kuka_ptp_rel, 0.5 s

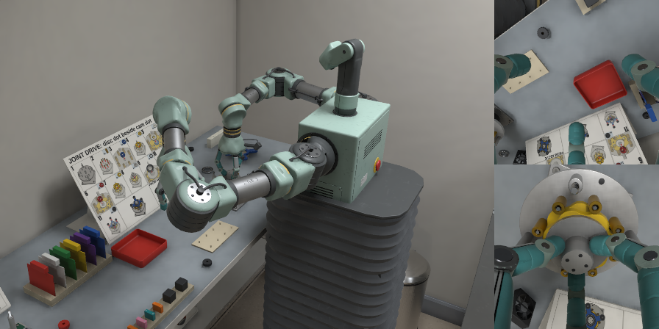R joints 92 19 -95 111 -124 104 158, 429 -35 111, 3 -2 -100, 16 99 -1, 28, tips 0 -21 147, 19 11 146, -20 11 147. L joints 107 78 -78 124 -128 144 82, 328 393 268, 0 0 -100, 1 100 0, 92, tips 0 54 147, 47 -27 147, -46 -27 146. Torso joints 337. Base. Camera -448 1335 1004, 45 -76 -47, -86 -52 1

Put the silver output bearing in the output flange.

R: GRIP(37.8)
R: SET_thumb({thumb_x 0.0, thumb_y -5.1, thumb_z 0.1})
R: SET_index({index_x 3.2, index_y 1.5, index_z 0.2})
R: SET_middle({middle_x -2.9, middle_y 2.1, middle_z 0.2})
L: GRIP(91.7)
